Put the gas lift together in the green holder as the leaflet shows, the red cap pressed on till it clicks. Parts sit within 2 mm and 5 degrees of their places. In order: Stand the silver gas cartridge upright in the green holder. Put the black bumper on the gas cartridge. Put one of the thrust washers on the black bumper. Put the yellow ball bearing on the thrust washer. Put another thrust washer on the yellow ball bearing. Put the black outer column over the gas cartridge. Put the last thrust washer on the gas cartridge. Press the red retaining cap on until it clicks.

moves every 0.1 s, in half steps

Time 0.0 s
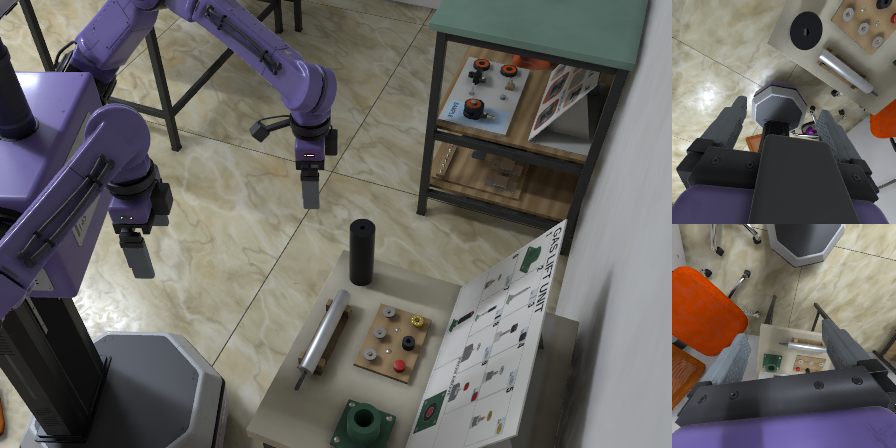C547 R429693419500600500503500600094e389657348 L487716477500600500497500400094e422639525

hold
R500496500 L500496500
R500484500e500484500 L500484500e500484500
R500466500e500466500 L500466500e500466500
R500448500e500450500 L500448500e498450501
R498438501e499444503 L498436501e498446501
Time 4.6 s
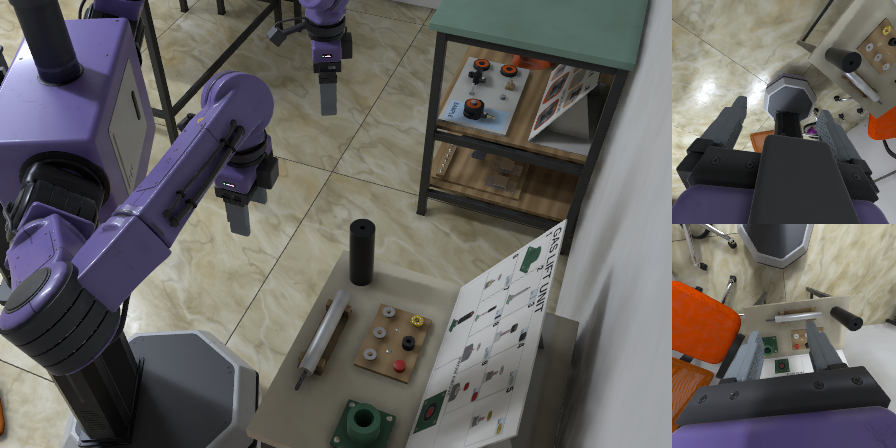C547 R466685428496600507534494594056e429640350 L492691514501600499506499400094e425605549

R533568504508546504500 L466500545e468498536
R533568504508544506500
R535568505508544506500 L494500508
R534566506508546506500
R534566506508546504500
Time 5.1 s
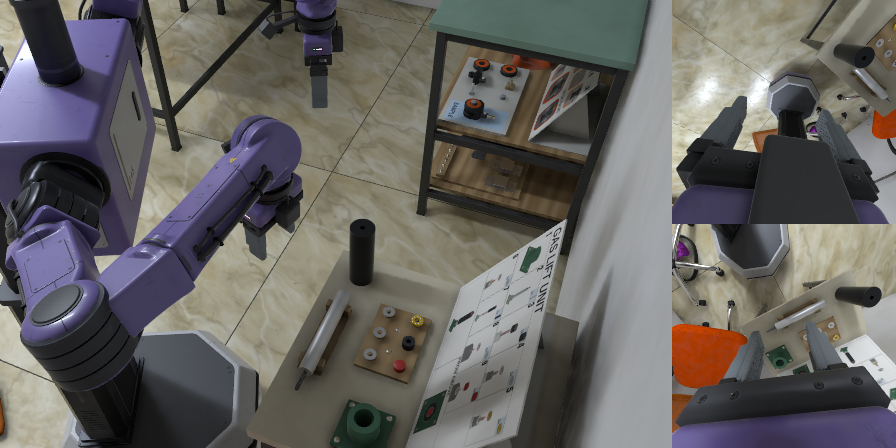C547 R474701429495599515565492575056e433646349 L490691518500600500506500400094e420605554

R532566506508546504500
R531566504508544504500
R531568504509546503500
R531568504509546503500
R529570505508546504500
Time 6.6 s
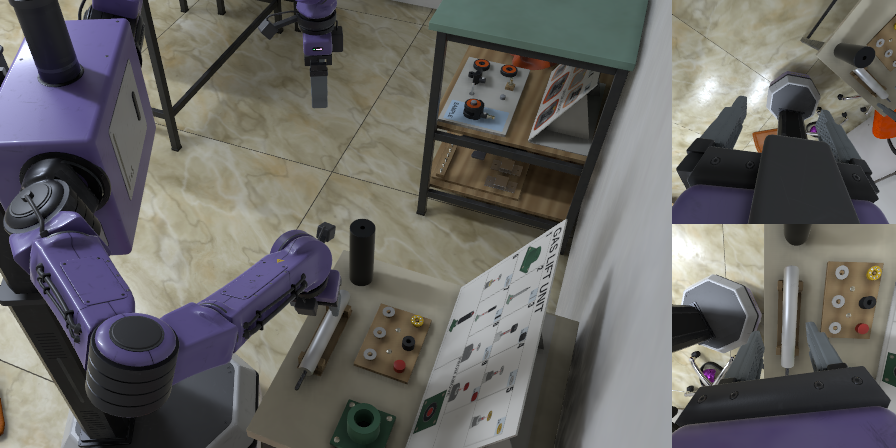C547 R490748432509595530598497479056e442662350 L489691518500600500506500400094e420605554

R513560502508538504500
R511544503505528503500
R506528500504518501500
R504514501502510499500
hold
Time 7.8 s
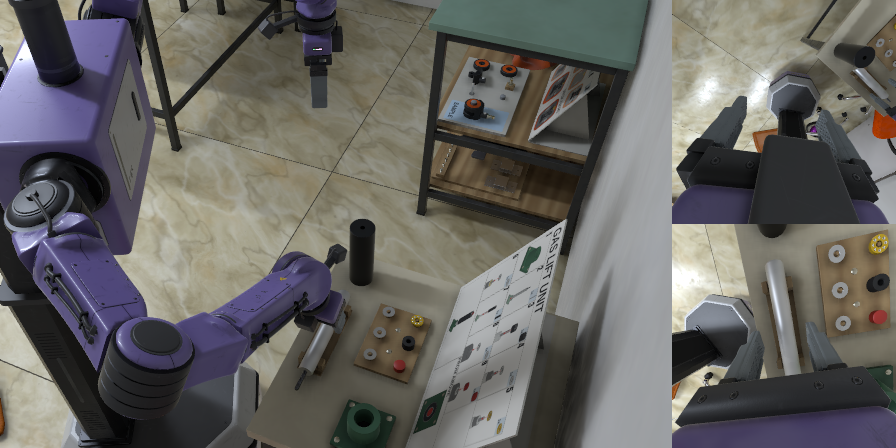C547 R492759432513594532592500462056e445667352 L489691518500600500506500400094e420605554

R499554498
R497558499
R499552498
R498540501
R499528498
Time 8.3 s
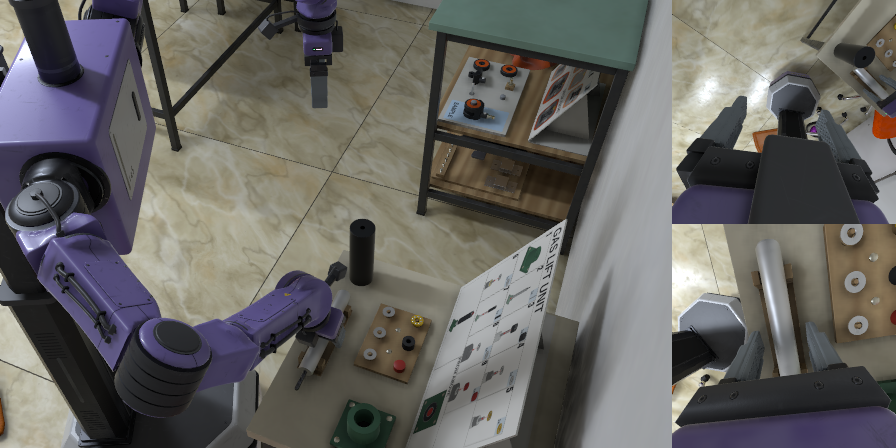C547 R492770432513594532592500462056e448671355 L489691518500600500506500400094e420605554

R500516500
hold
R500500500
R500498500500500500460
R500498500500500500460
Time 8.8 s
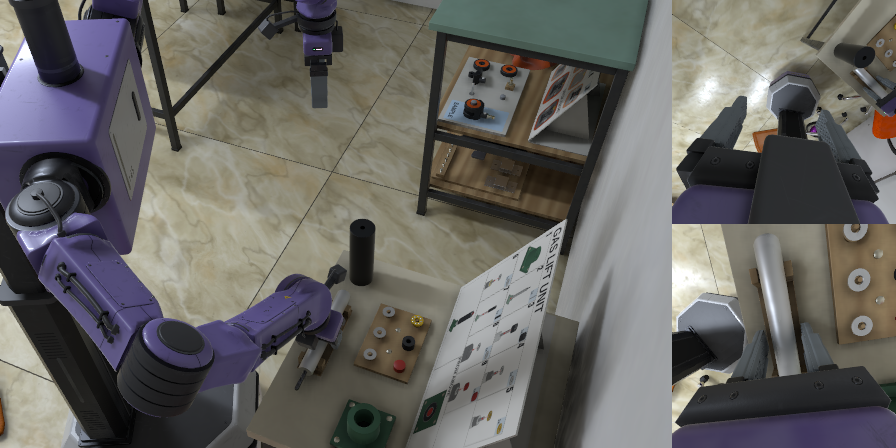C547 R492771432513594532592500462030e449672355 L489691518500600500506500400094e420605554

R500500500500500500460
R500500500500500500490
R500500500500500500490
R500500500500500500490
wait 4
R500488500
R499472498496500501500
R503450491489500504500e494476496
R506436479480500509500e501466502
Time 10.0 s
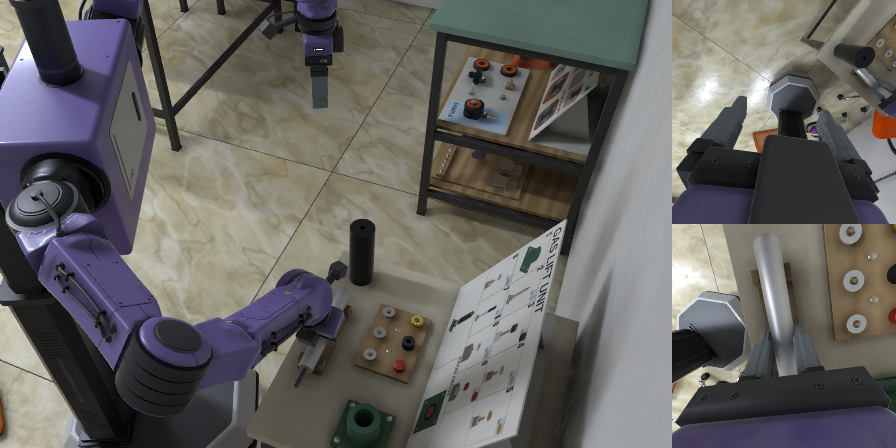C547 R492768431512595529592500462027e448670355 L490691518500600500506500400094e420605554

R509432470468498513500
R511434463461498517500
R514438460458500518500
R513440458456500519500
R513442456456500519500
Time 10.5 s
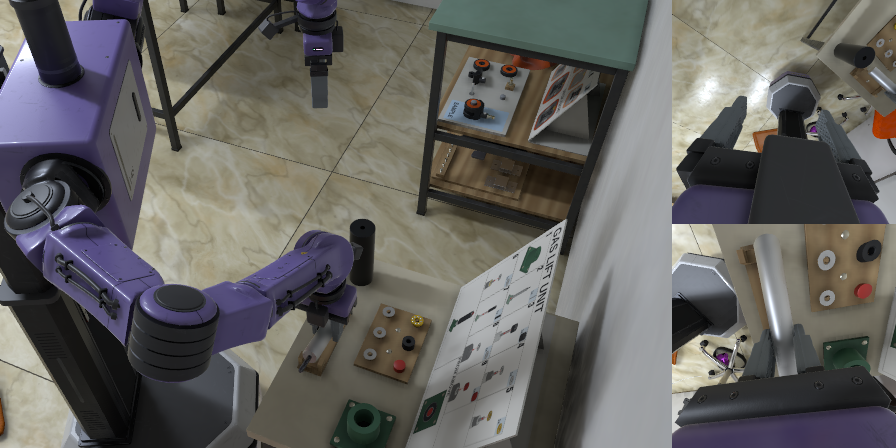C547 R494754423500600502593500462027e453659361 L490691518500600500506500400094e420605554

R513444456455500517500
R515446455455500517500
R516450453455500517500
R517452450456500519500
R518456448456500519500
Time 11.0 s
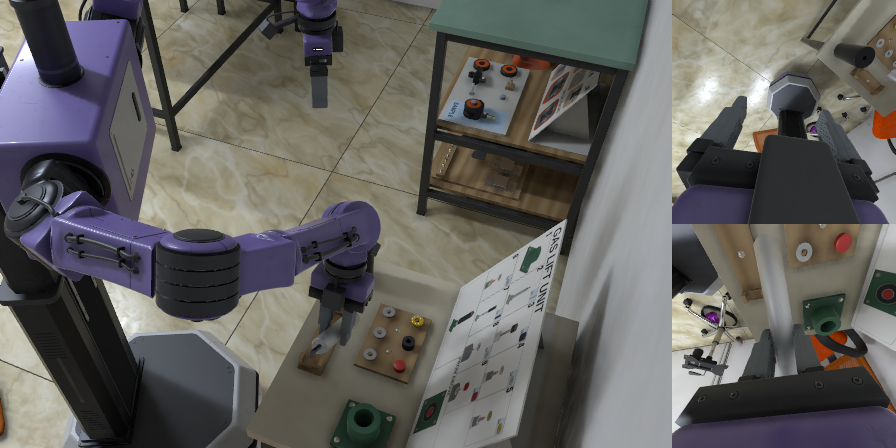C547 R497743412487594468593500462027e460648373 L490691518500600500506500400094e420605554

R520460445455500517500
R522462444455500517500
R523466442455500517500
R523470442456500519500
R524474439455500517500
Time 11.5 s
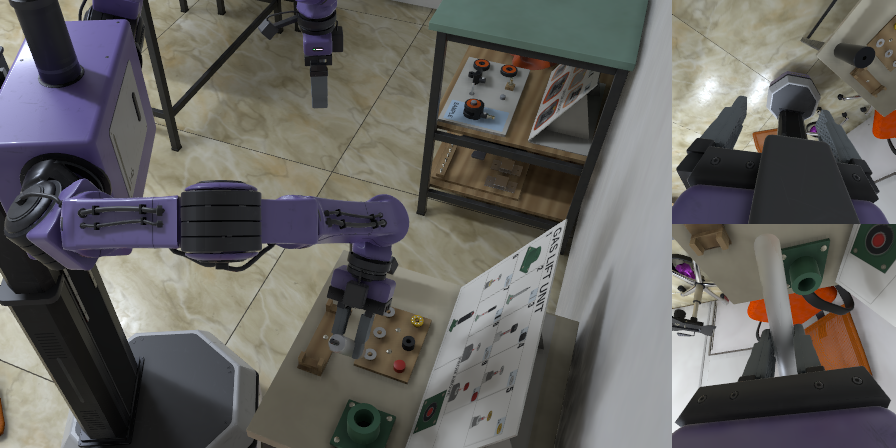C547 R502735400475575439593500462027e465644389 L490691518500600500506500400094e420605554

R525478437455500517500
R527482436455500517500
R527486441456500519500
R521498455460498518500
R515508470463498515500
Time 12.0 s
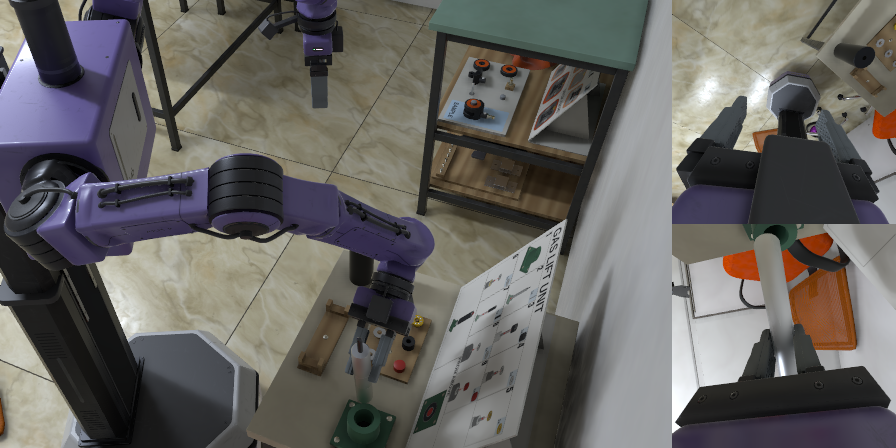C547 R508732386466547419592501461027e471650404 L490691518500600500506500400094e420605554

R508516485472498509500
R502518493481500506500
R499512498
hold
hold
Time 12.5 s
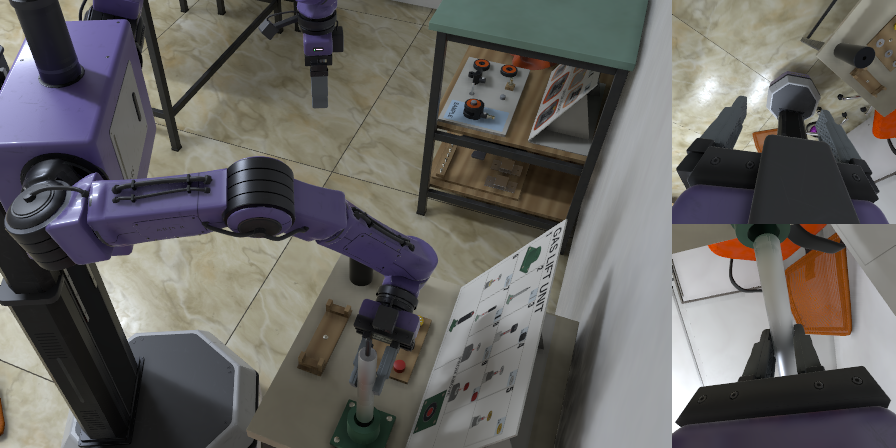C547 R509736384464534413592500462027e473658411 L490691518500600500506500400094e420605554

hold
hold
R498502501
R497506499
R497512499
R497514499
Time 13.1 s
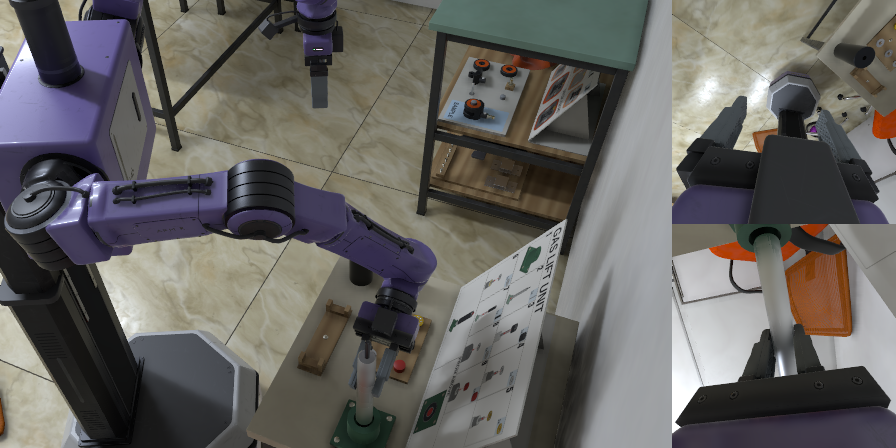C547 R508738384464534413592500462027e473658411 L490691518500600500506500400094e420605554

R498520501
R498526501
R499532503
R500536500
R500532500
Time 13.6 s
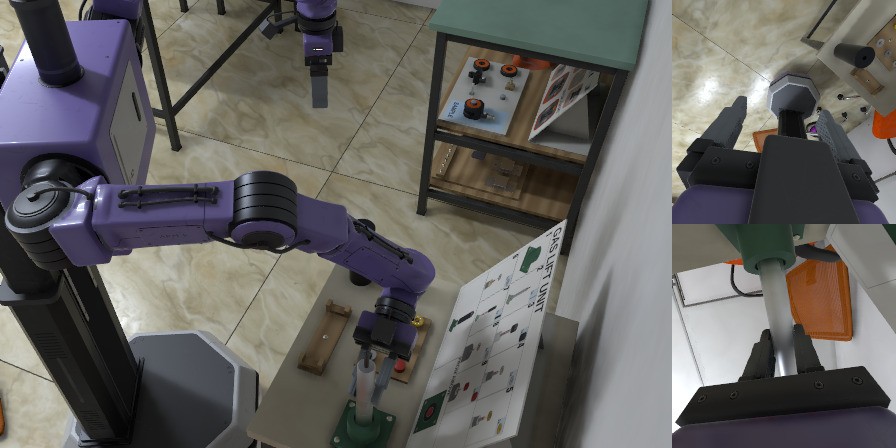C547 R508744384464534413592500462027e473664411 L490691518500600500506500400094e420605554

R500524500
R498516501
R498510501
R498506501
hold
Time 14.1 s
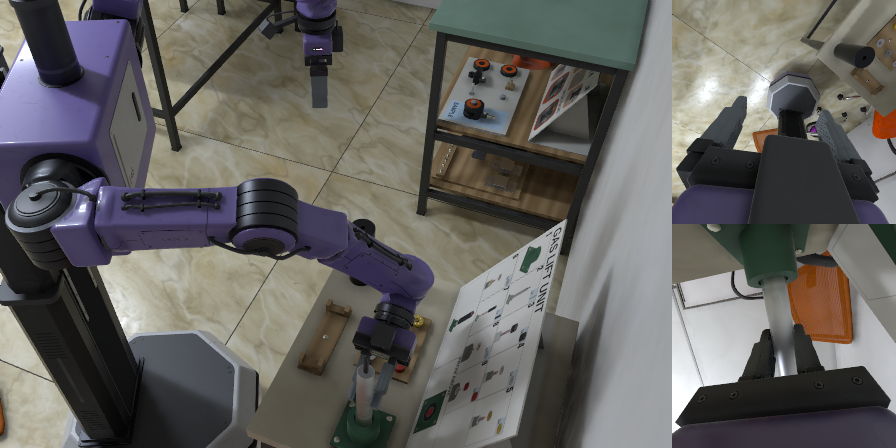C547 R508748384464534413592500462027e474668412 L489691518500600500506500400094e420605554

hold
hold
R500498500
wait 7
R500498500500500500525
hold
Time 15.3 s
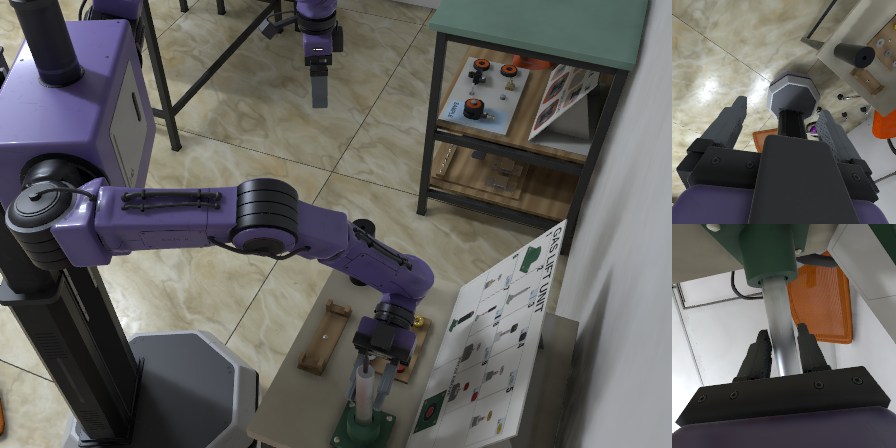C547 R508747384464534413592500462050e474668412 L490691518500600500506500400094e420605554

R498500501
hold
hold
R501500504502500499500
R504502507506500498500
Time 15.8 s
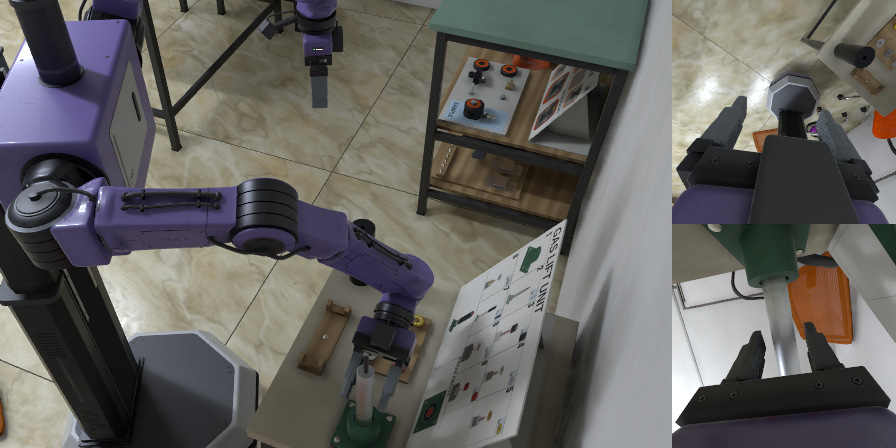C547 R508748384464535413592500462052e474668412 L490691518500600500506500400094e420605554

R508502518513500494500
R512500530520500491500
R518500542528500489500
R523502551535500486492
R528504558539500485500
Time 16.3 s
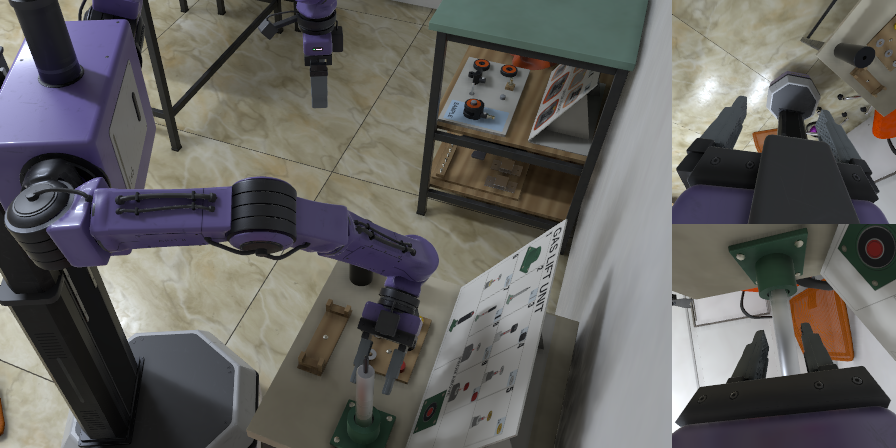C547 R512748393468553422592500462044e473664409 L489691518500600500506500400094e420605554

R528506560540500482500
R531508561540500482500
R533510561540500482500
R535510560540500482500
R535512560540500482500
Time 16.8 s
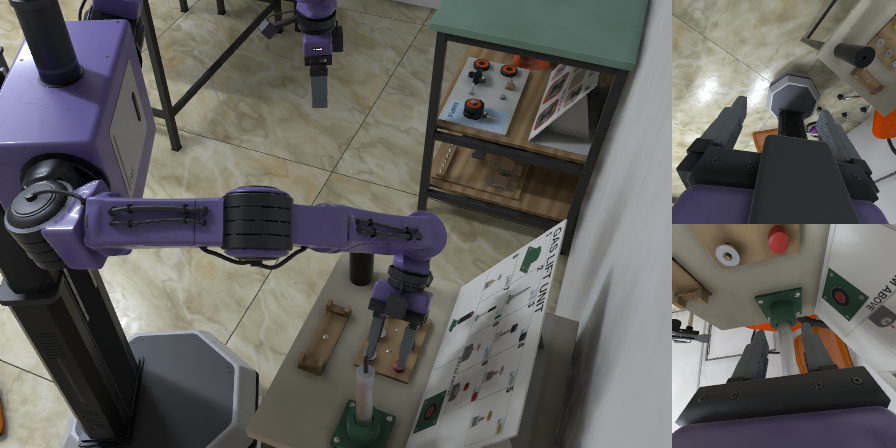C547 R519750406477578442593500462044e473661402 L489691518500600500506500400094e420605554

R535512562541500484500
R535514562543500484500
R534516558543500484500
R531520555542500482500
R528526552540500482500
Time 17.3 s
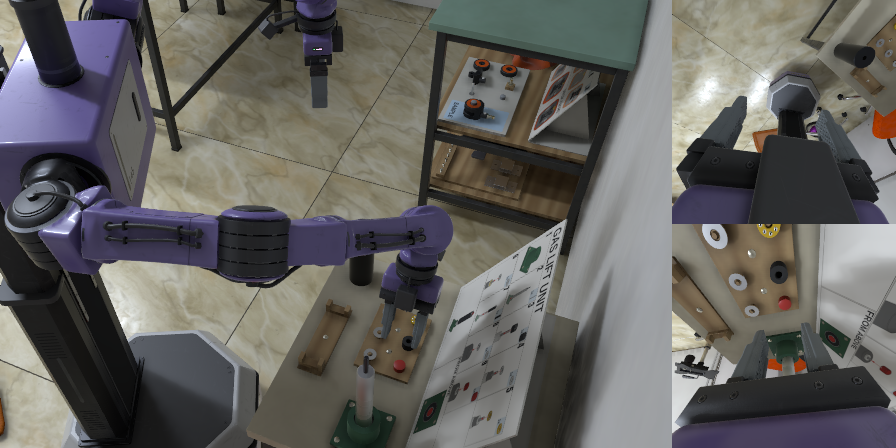C547 R527753420488595470593500462044e472663395 L489691518500600500506500400094e420605554

R527532548540500482500
R523536543539500485500
R520538535535500486500
R513534525528500489500
R507526515520500491500
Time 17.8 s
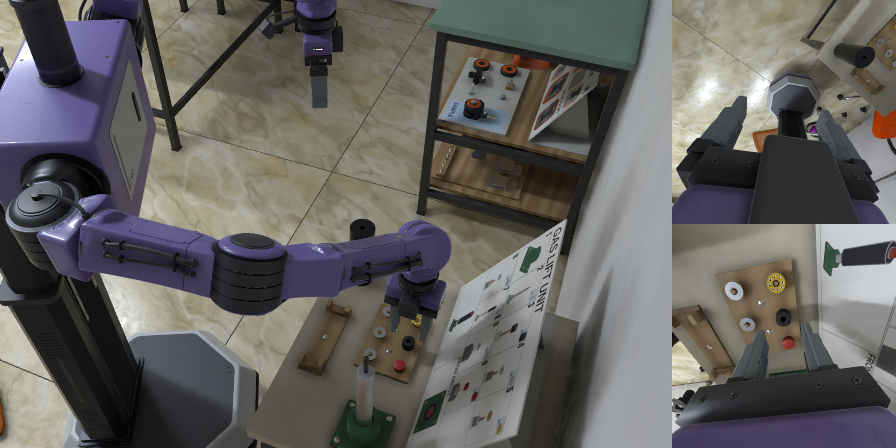C547 R531761428498600496593500462044e470669388 L490691518500600500506500400094e420605554

R503516508513500494500
hold
R501502502
hold
hold
R500502500
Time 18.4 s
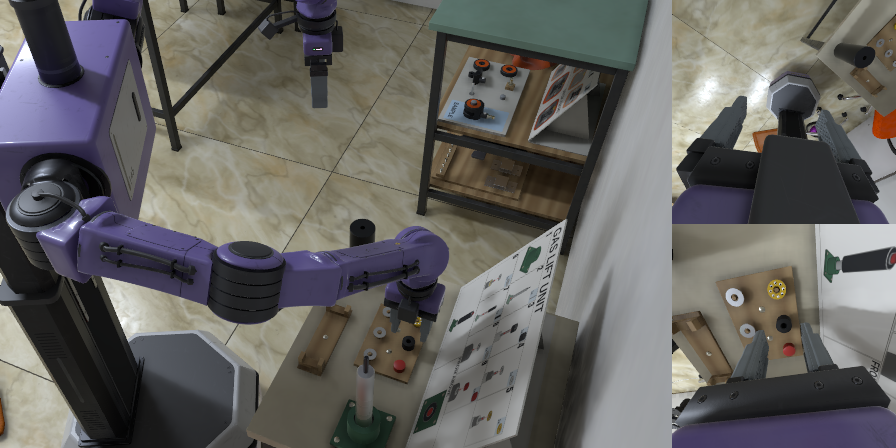C547 R532762429500600500593500462044e469671386 L490691518500600500506500400094e420605554

R500512500
R498524501
R498540501
R499548498
R500546500
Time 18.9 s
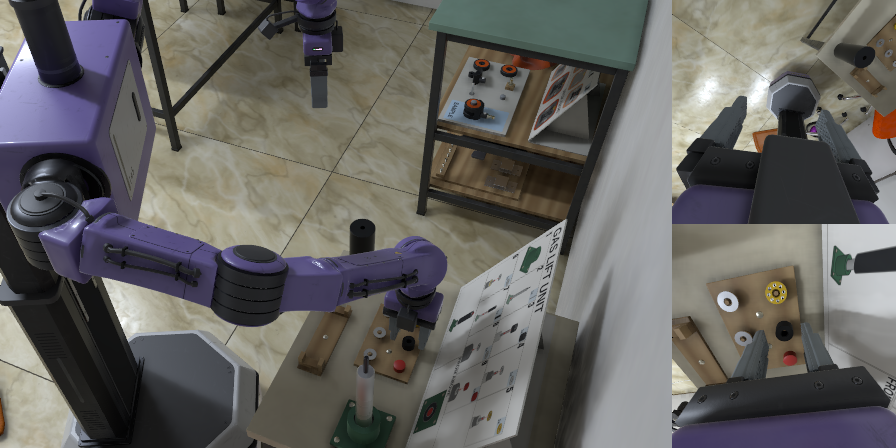C547 R531769429500600500593500462044e470674387 L489691518500600500506500400094e420605554

R500534500
R500520500
hold
hold
R498500501500500500460
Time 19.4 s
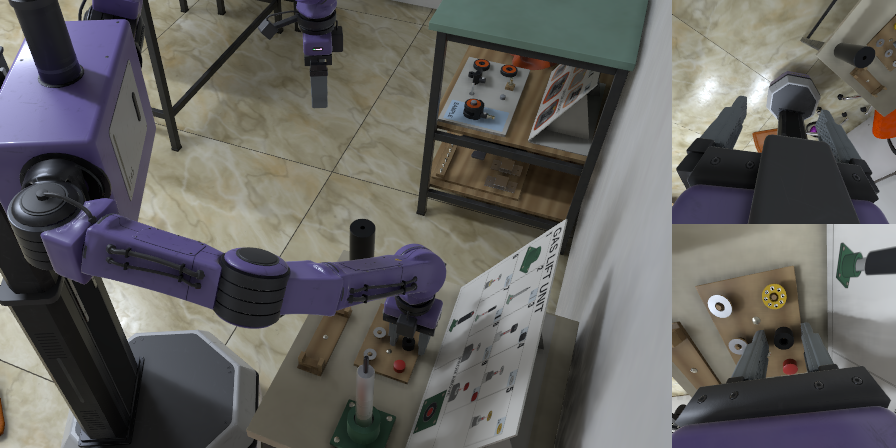C547 R532773429500600500593500462044e470677389 L489691518500600500506500400094e420605554

R498500501500500500460
R500500500500500500461
hold
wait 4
R500488500
R500472500
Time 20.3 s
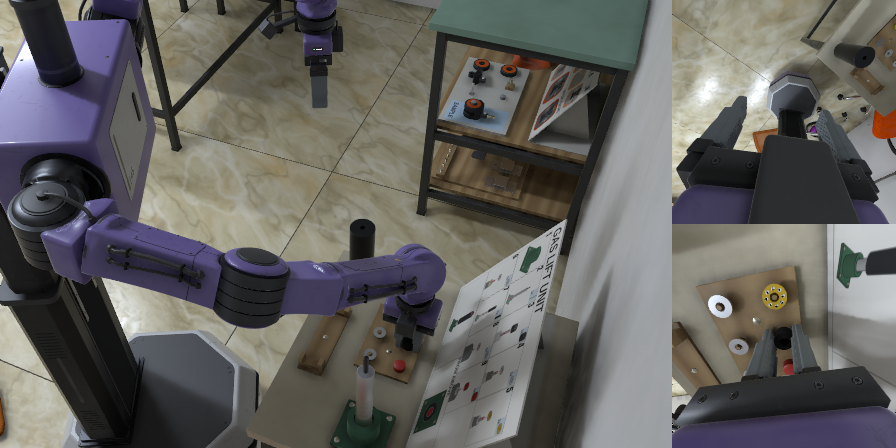C547 R531773429500600500593500462023e470677389 L490691518500600500506500400094e420605554

R499446496
R496422493
R490400482
R484386472
R478382459
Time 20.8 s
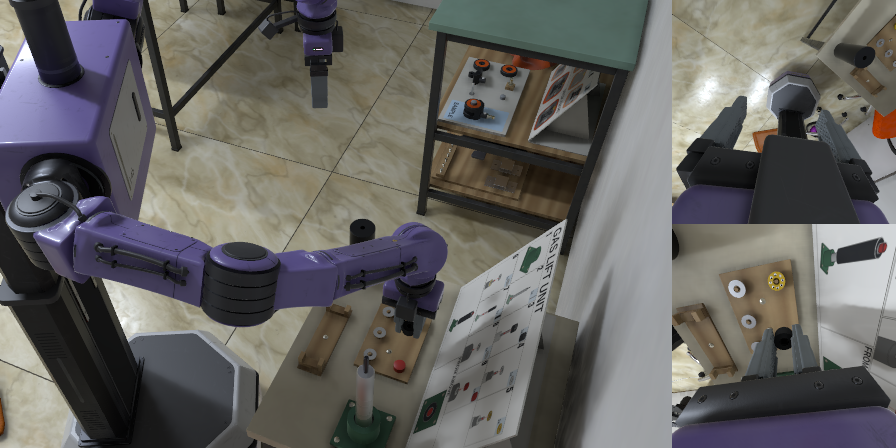C547 R530755426501600500593499462023e468666381 L490691518500600500506500400094e420605554

R473382452
R472384446
R471384444
R469386445
R469386445
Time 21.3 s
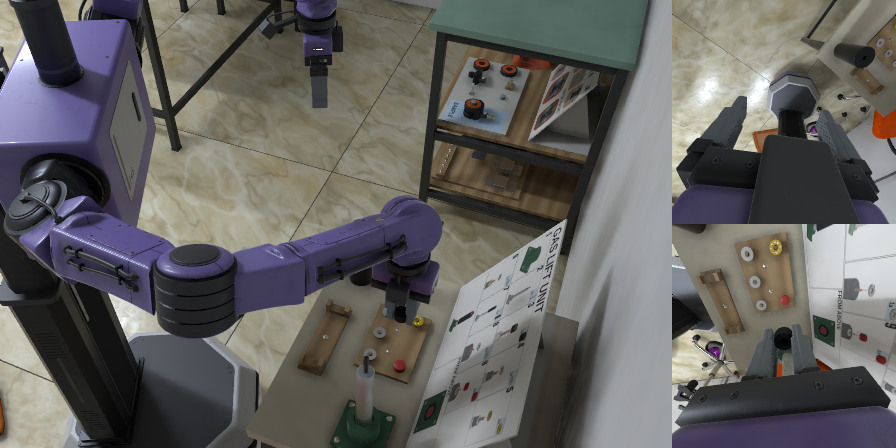C547 R524729415501600500593499462023e458652368 L490691518500600500506500400094e420605554

R467390439
R462400430
R455422416
R450446405
R450476405
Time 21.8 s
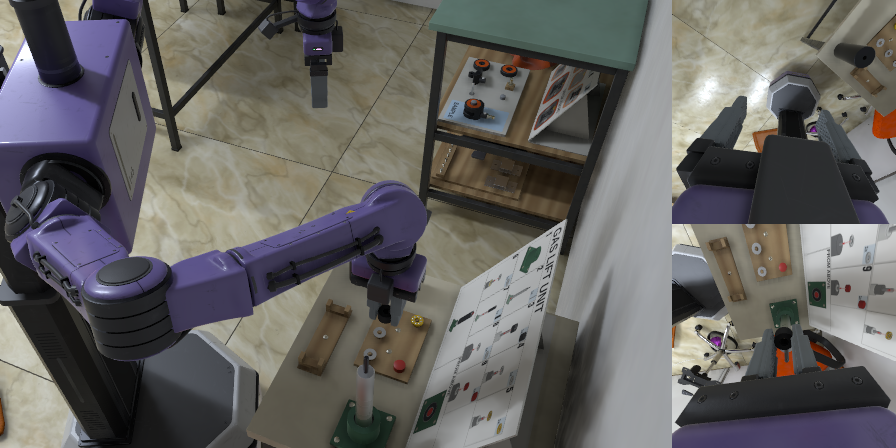C547 R516709398501600500593499462023e443646356 L489691518500600500506500400094e420605554

R455498416
R469516445
R484524470
hold
hold
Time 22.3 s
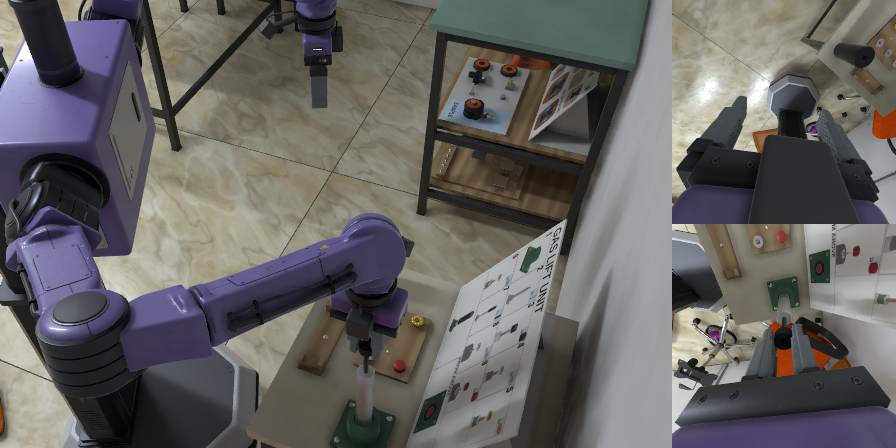C547 R509711387500600500593500462023e435649349 L489691518500600500506500400094e420605554

R500502500
hold
hold
R500506500
R499512498
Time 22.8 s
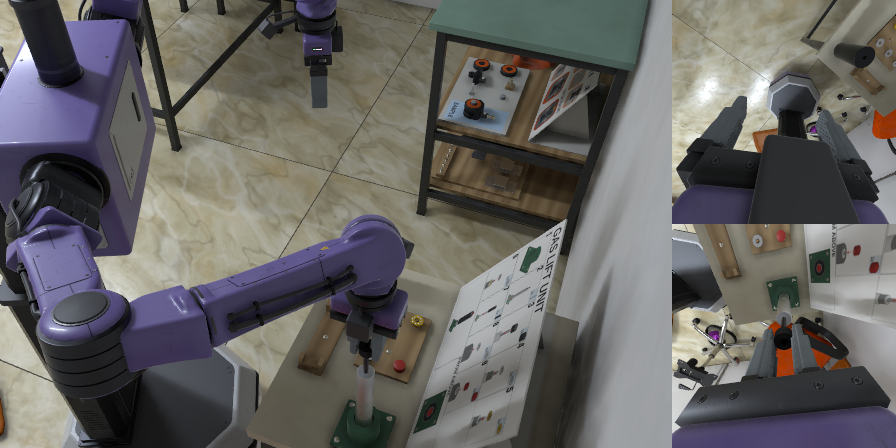C547 R509712387500600500593500462023e435649349 L489691518500600500506500400094e420605554

R497518499
R497520499
R500524500
R500528500
R500536500
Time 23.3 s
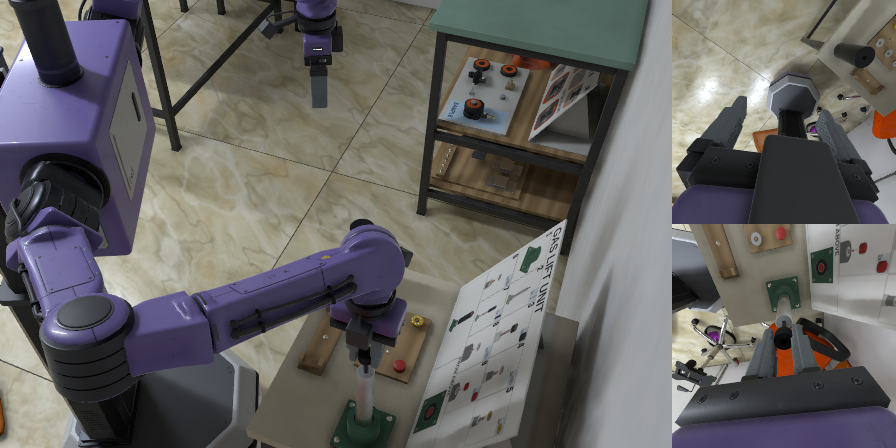C547 R509717386500600500593500462023e435651349 L489691518500600500506500400094e420605554

R500542500
R500538500
R498532501
R500522500
R498516501
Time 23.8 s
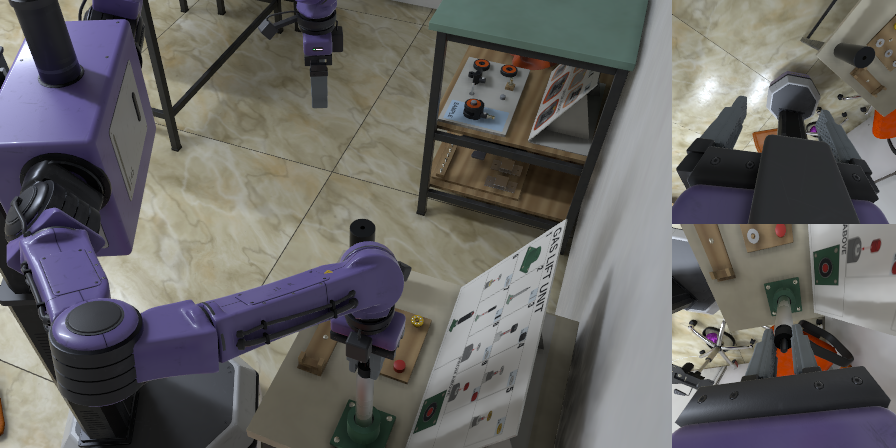C547 R509725386500600500593500462023e436653349 L489691518500600500506500400094e420605554

R500508500
hold
hold
R500502500500500500517
hold
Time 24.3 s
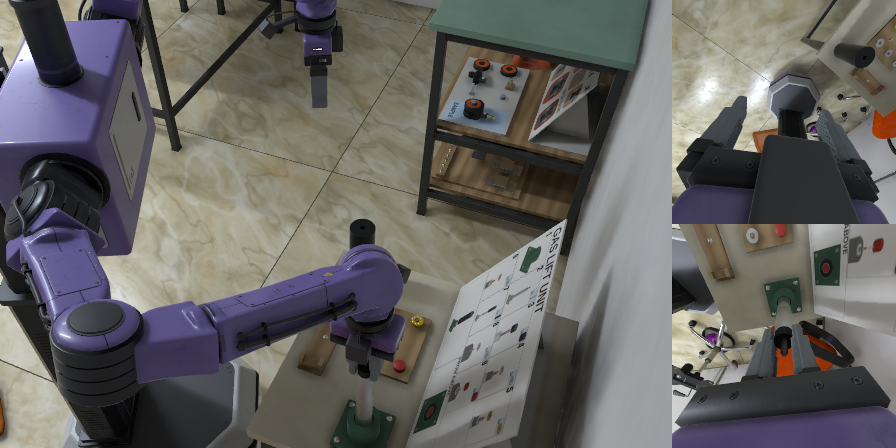C547 R509726386500600500593500462037e436653349 L489691518500600500506500400094e420605554

hold
hold
R500492500
R500480500
R501458502
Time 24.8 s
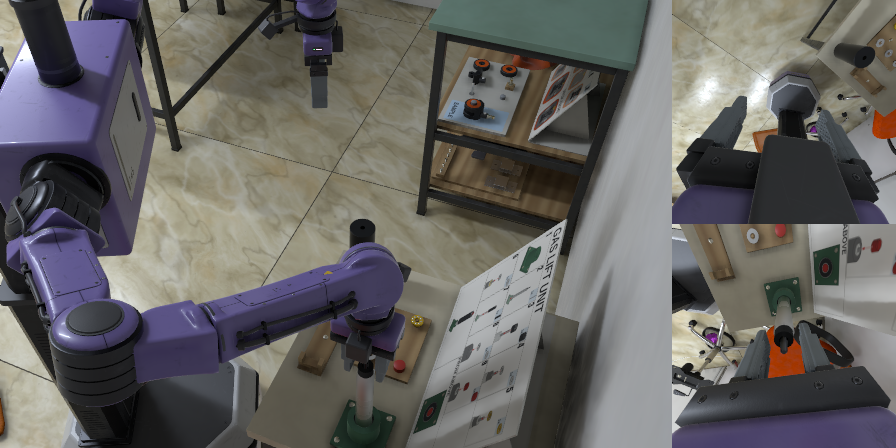C547 R509724386500600500593500462040e436653349 L489691518500600500506500400094e420605554

R499436504
R503432520500502500503
R505450547
R509480577
R513512603
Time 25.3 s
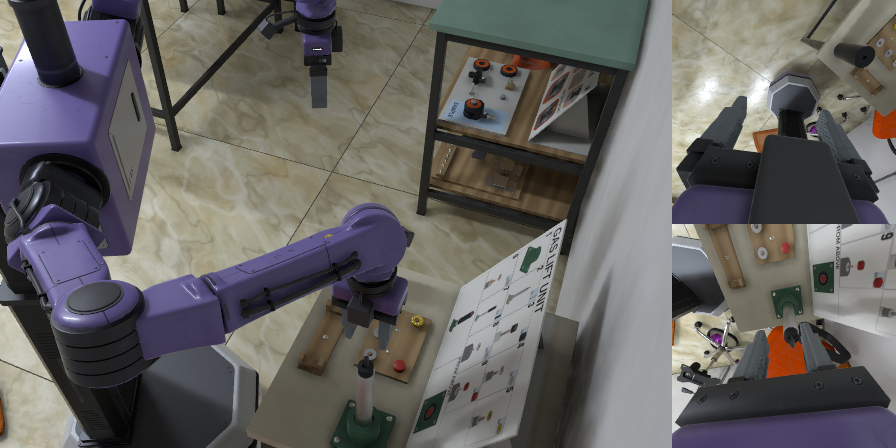C547 R510714395500600500592500461043e438648351 L489691518500600500506500400094e420605554

R513544609
R513576601
R508602582
R506620561
R506626549
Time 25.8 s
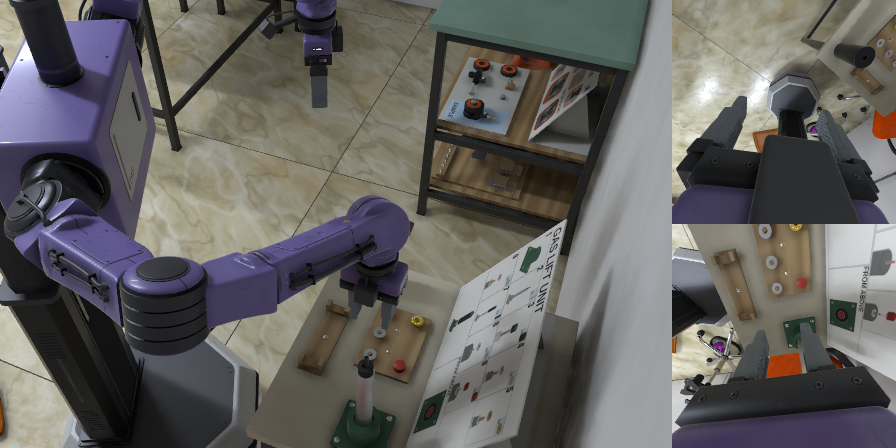C547 R512733415499600499592500462043e452650362 L489691518500600500506500400094e420605554

R506630542
R504626539
R502618533
R501596523
R499570511
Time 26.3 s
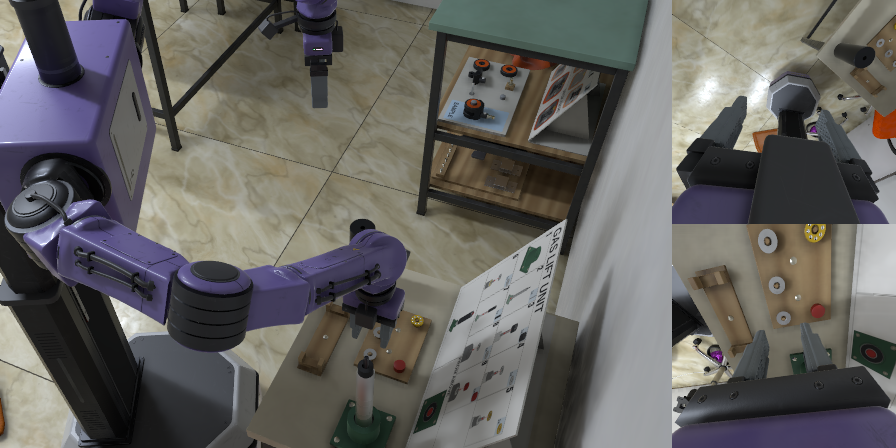C547 R513758422499600499592500462043e461662370 L490691518500600500506500400094e420605554

R501542502
R500520500
hold
R500502500
hold
hold
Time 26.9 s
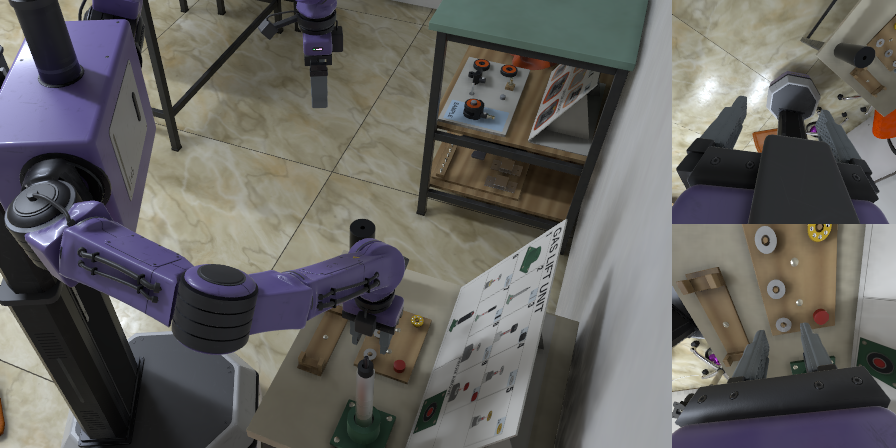C547 R513762422500600500592500462043e462665371 L489691518500600500506500400094e420605554

R500510500
R498522501
R498536501
R500542500
R500540500
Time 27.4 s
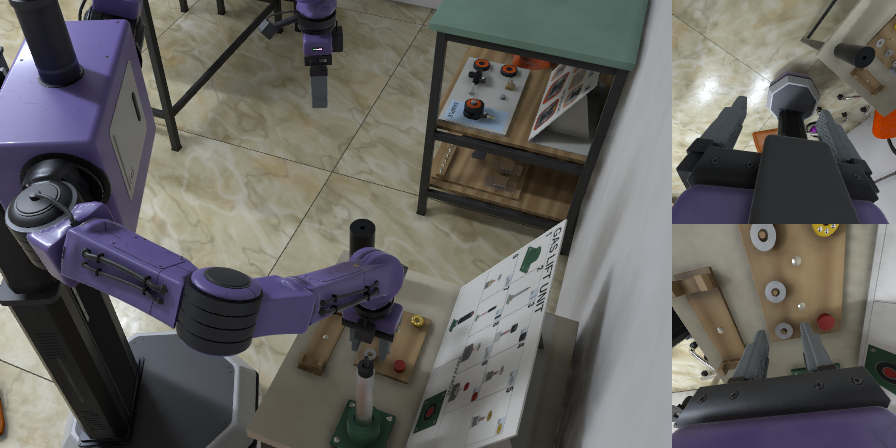C547 R513768422500600500592500461043e463668372 L489691518500600500506500400094e420605554

R500530500
R500518500
hold
R498502501
R498500501500500500460
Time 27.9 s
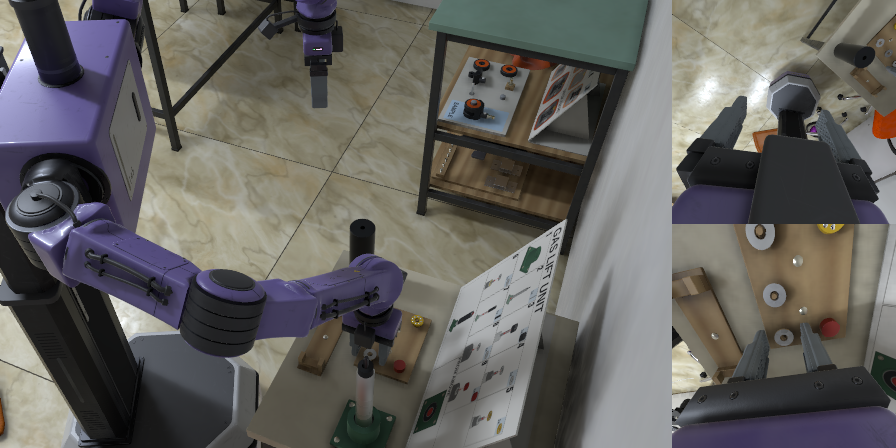C547 R513771422500600500592500461040e464670373 L489691518500600500506500400094e420605554

R500500500500500500460
R500500500500500500475
hold
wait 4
R500488500
R499472498
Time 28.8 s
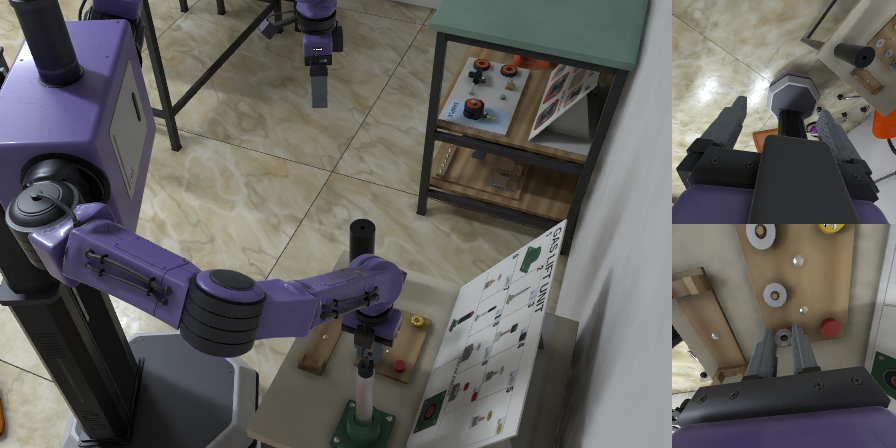C547 R513771422500600500592500461023e464670373 L490691518500600500506500400094e420605554

R501442497
R500418494
R498394488e475452468
R496382476
R496374468
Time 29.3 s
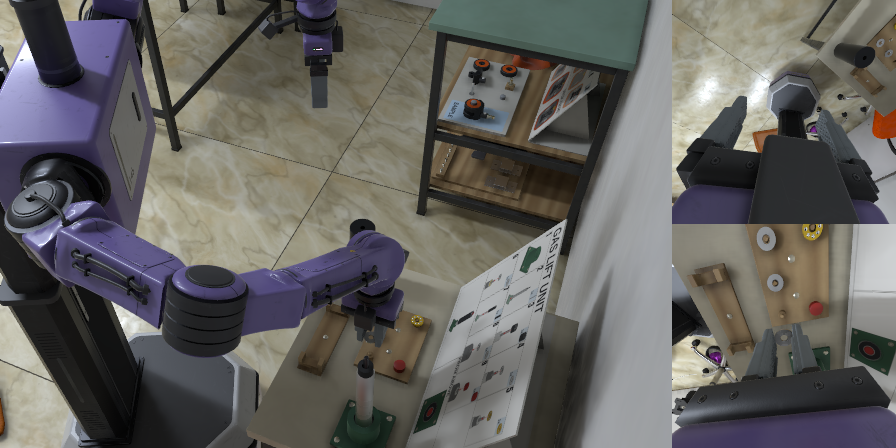C547 R513753420501600500592499461023e459661367 L490691518500600500506500400094e420605554

R495374460501498502500
R494374458
R494376456
R494378449
R491384442
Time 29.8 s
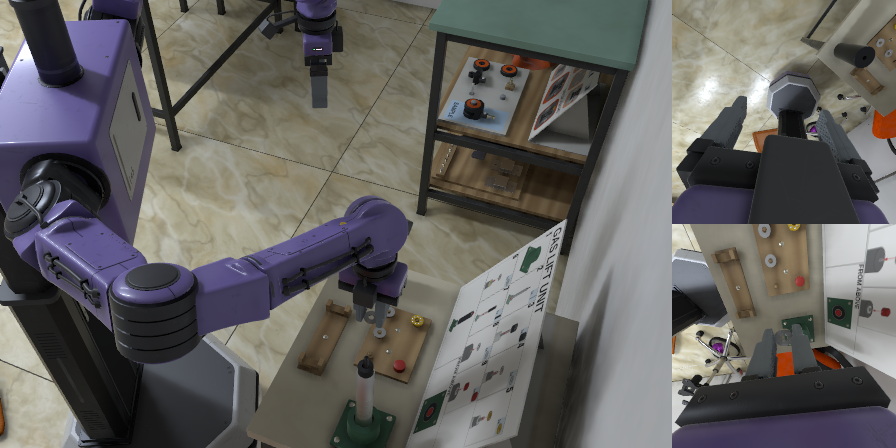C547 R512725411501600501593500462023e449650359 L489691518500600500506500400094e420605554

R491406421
R488432401
R488468394
R489494403
R491516434
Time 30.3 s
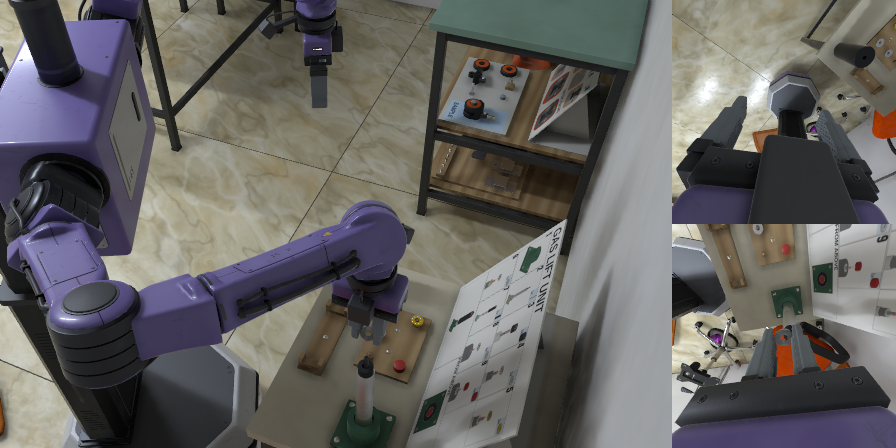C547 R510711391500600501593500462023e436648350 L489691518500600500506500400094e420605554

R494524464
R498520488
hold
hold
hold
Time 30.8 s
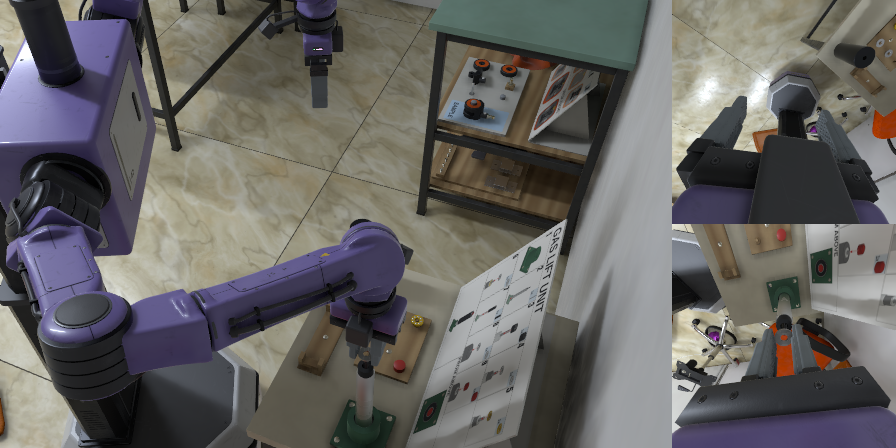C547 R509715386500600500593500462023e435650349 L490691518500600500506500400094e420605554

hold
R500504500
R503506501
R503510501
R502510499
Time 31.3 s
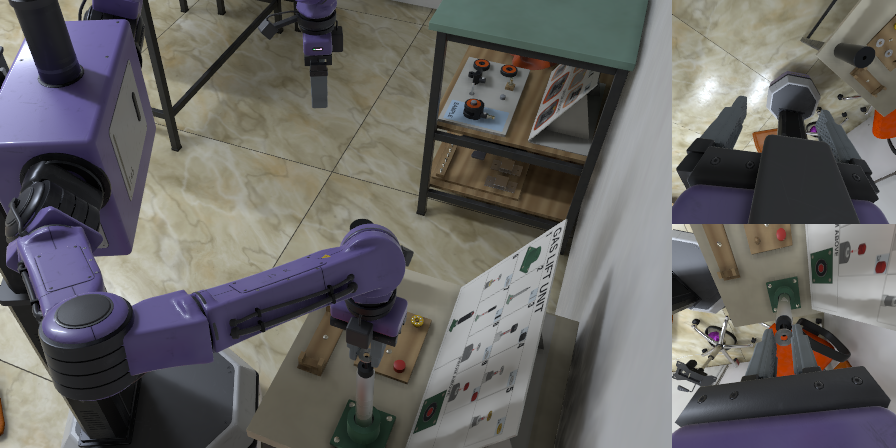C547 R509716386500600500593500462023e435650349 L489691518500600500506500400094e420605554

R500512500
R498514501
R498514501
R500514500
R500512500
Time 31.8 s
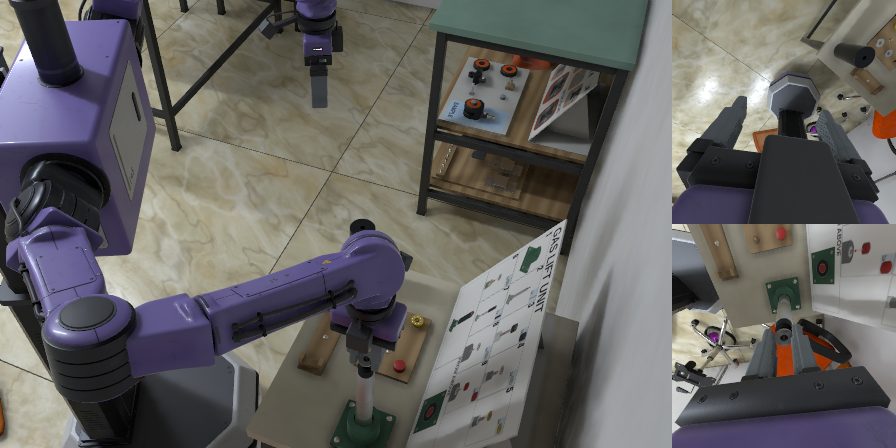C547 R509719386500600500593500462023e435651349 L489691518500600500506500400094e420605554

R500512500
R500512500
R500512500
R500512500
R500512500
